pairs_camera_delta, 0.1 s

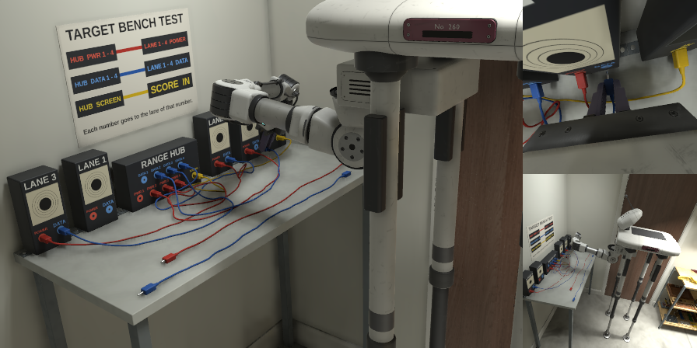R 11 -90 1825, -28 76 59, 64 -30 70, 15. Base. Camera 1450, -7 -93 -35

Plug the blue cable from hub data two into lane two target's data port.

position x=-8 y=-3 z=+8 rotation rx=+0.1 ry=-0.4 rz=+0.0 grip=-15 | base forward=+0 left=+0 turn_left=+0.0
